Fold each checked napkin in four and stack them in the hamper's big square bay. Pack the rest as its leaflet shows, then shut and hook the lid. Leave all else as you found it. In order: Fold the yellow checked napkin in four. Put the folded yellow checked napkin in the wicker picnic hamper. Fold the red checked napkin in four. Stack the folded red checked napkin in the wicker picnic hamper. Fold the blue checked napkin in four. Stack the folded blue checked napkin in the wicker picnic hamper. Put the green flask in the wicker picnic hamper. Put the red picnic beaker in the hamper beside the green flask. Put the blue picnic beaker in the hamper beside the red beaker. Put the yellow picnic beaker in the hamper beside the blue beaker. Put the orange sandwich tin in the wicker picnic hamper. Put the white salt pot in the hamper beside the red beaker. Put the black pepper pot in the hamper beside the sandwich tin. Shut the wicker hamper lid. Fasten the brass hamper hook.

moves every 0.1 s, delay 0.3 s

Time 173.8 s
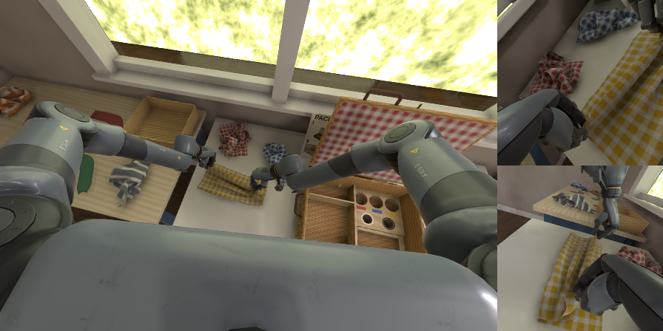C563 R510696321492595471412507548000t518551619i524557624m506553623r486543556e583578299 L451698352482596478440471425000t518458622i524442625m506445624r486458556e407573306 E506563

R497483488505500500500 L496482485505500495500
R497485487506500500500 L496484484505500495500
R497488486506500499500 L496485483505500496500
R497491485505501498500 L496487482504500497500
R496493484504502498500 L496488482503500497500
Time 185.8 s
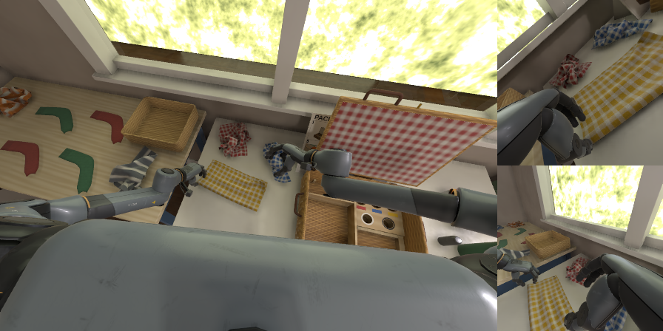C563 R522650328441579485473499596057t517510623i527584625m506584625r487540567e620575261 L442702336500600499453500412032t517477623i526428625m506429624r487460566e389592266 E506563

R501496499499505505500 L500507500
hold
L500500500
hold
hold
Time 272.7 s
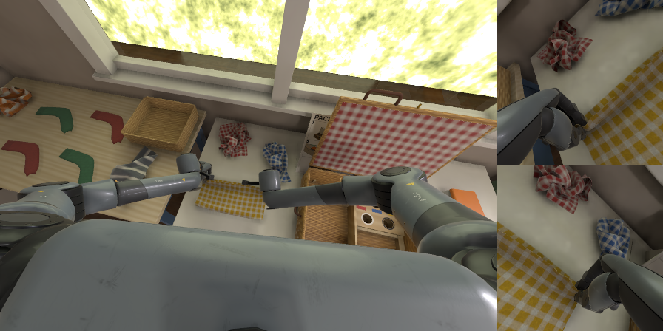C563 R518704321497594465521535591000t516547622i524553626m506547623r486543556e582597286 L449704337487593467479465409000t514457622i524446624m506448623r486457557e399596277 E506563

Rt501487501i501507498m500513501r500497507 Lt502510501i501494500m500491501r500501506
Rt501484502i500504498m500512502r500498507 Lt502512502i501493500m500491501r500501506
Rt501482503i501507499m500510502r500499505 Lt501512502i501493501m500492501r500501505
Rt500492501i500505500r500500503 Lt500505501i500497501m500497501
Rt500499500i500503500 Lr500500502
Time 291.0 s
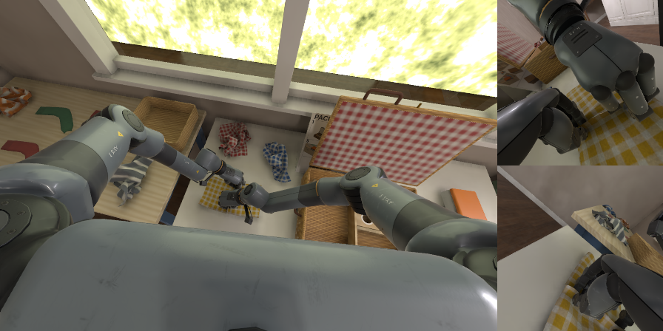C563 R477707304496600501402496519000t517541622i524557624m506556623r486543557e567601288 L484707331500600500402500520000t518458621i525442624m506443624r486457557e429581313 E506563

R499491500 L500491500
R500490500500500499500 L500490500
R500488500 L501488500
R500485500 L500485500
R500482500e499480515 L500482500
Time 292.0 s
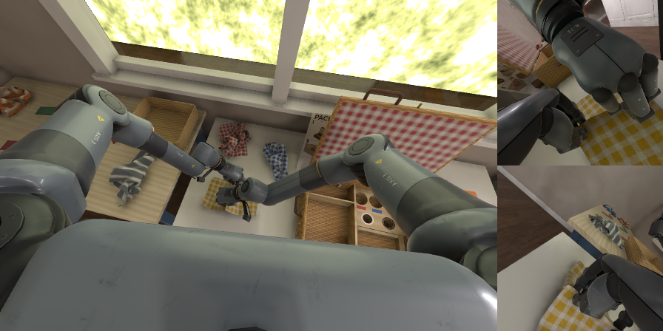C563 R477695304500600501402499519000t517541622i524558625m506556623r486543557e566587300 L484695331500600500402499520000t518458621i524442625m506443624r486457557e424570316 E506563

R500477500 L500478500
R500479500500499500500 L500479500500499500500
R500480500500497500500 L500480500500497500500
R501480499500496500500 L499481500499496500500
R501480499500496500500 L498481500499496500500
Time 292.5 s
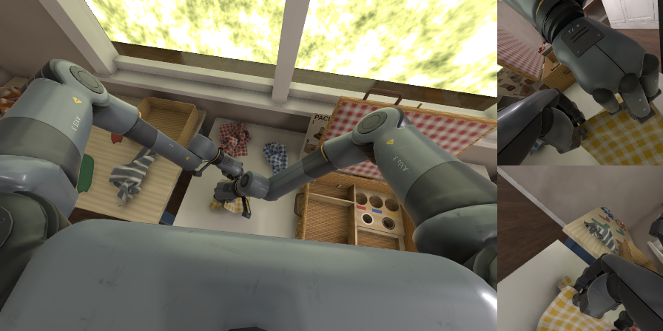C563 R477683304500600500402500520000t517541622i524558625m506556623r486543557e567575306 L484682331500600500402500520000t518458621i524442625m506443624r486457557e420559318 E506563

R502481499499496500500 L498481500500496500500
R503482499499495500500 L498482501500496500500
R503483499500493500500 L497483501500494500500
R503484499500490500500 L496483500500490500500
R504484500500489500500 L496483500500488500500
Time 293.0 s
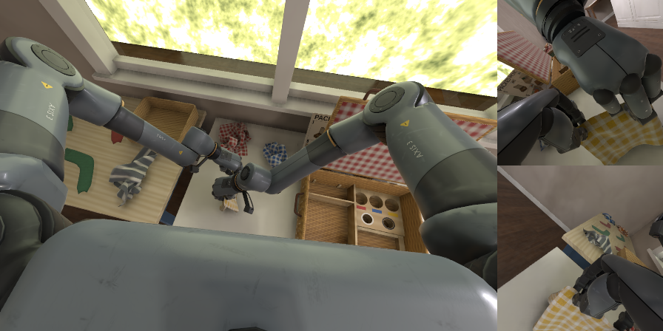C563 R478672304500600500401500513000t517541622i524558625m506556623r486543557e568564310 L483672331500600500401500513000t518458621i524442625m506443624r486457557e414551316 E506563

R504484500500488500500 L495484500500488500500
R504484500500487500500 L495485500500487500500
R505485500500487499500 L495485499500487500500
R506485501499488499500 L494486499500488500500
R507486501499488500500 L493486499500488500500
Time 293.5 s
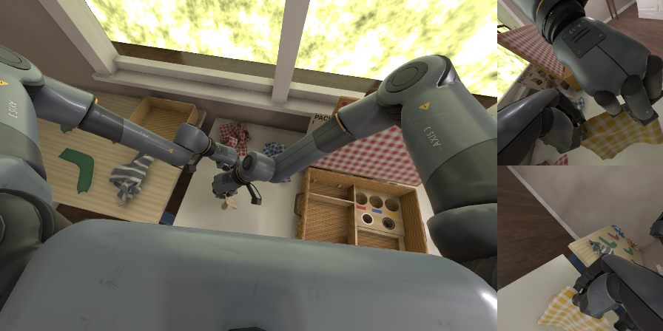C563 R480662304500600500400500495000t517542622i524558625m506556623r486543557e569554311 L481662331500600500400500495000t518458621i524442625m506443624r486457557e404547310 E506563

R508486501500488500500 L493486499500488500500
R508487501500487500500 L493487499500488500500
R506490500499490500500 L494490499500490500500
hold
R501499500500499500500
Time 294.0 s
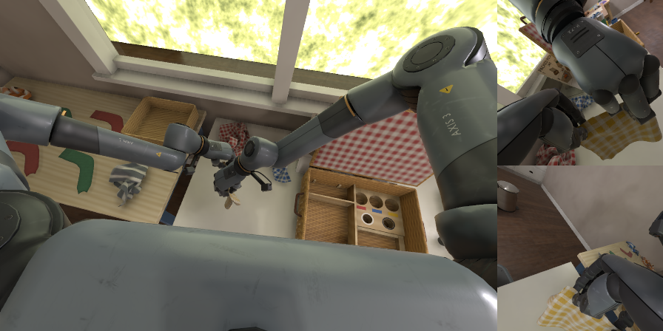C563 R484654304500600500404500471000t518542622i524558625m506556623r486543557e570545312 L478654331500600500404500471000t517458621i524442625m506443624r486457557e392549299 E506563

hold
hold
hold
hold
hold
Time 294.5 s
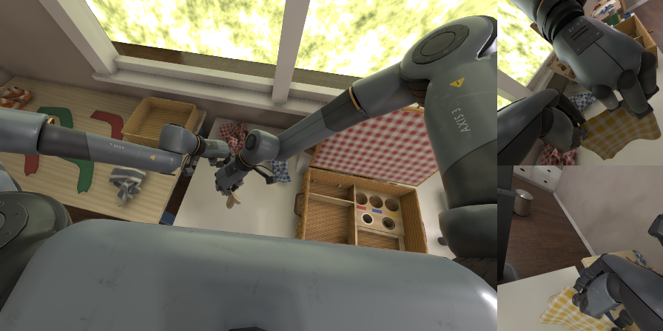C563 R485652304500600500407500462000t518542622i524558625m506556623r486543557e570543312 L476652331500600499407500463000t518458621i524442625m506443624r486457557e388550294 E506563

hold
hold
hold
hold
hold
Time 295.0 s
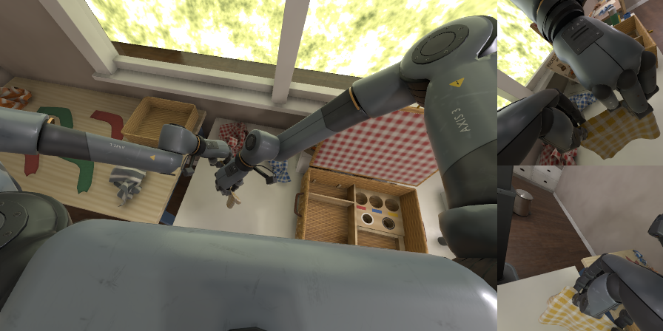C563 R485652304500600500407500463000t518542622i524558625m506556623r486543557e570543312 L476652331500600500407500463000t518458621i524442625m506443624r486457557e388550295 E506563

hold
hold
B500500498
B500500489
B500500475
B500500461
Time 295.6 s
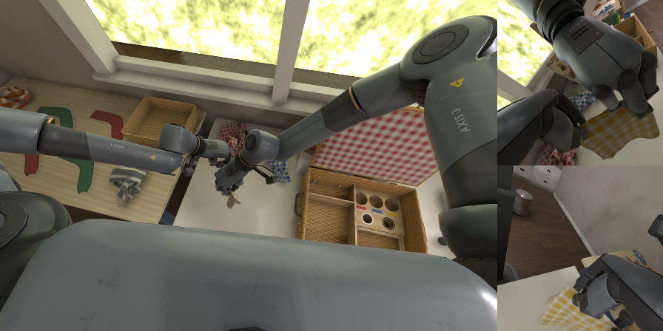C563 R485652304500600500407500463000t518542622i524558625m506556623r486543557e570543312 L476652331500600500407500463000t518458621i524442625m506443624r486457557e388550295 E506563

L502500501 B500500449
R503500500 L503500501 B500500440
B500500433
B500500429
Rt504528485 B500500426
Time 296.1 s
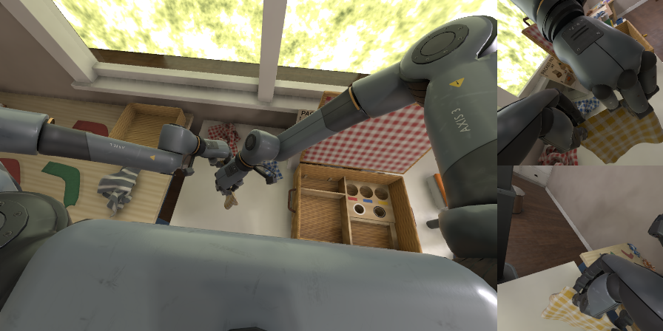C563 R485652304500600500407500463000t518542622i524558625m506556623r486543557e570543312 L476652331500600500407500463000t518458621i524442625m506443624r486457557e389550295 E506563

B500500425
B500500427
B500500432
B500500440
B500500449
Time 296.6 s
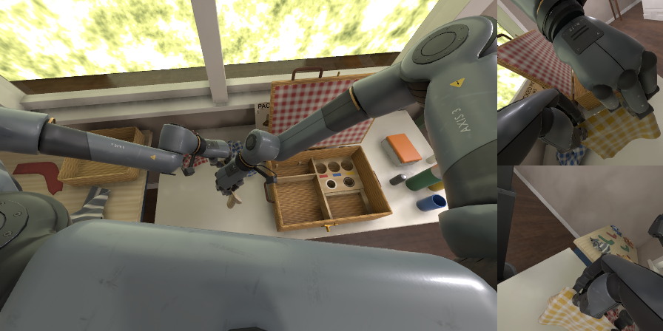C563 R486652304500600500407500463000t517542622i524558625m506556623r486543557e570543312 L476652331500600499407500463000t518458621i524442625m506443624r486457557e389550295 E506563

B500500460
B500500473
R498500499 B500500486
L498500500
hold
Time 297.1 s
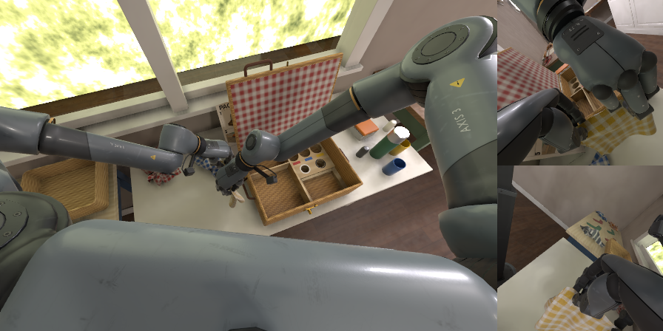C563 R485652304500600500407500463000t517542622i524558625m506556623r486543557e570543312 L476652331500600499407500463000t518458621i524442625m506443624r486457557e388550295 E506563

hold
hold
hold
hold
hold
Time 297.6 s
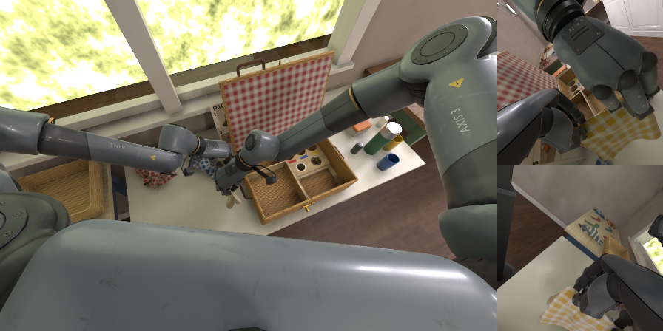C563 R485652304500600500407500463000t517542622i524558625m506556623r486543557e570543312 L476652331500600499407500463000t518458621i524442625m506443624r486457557e389550295 E506563

hold
hold
hold
hold
hold
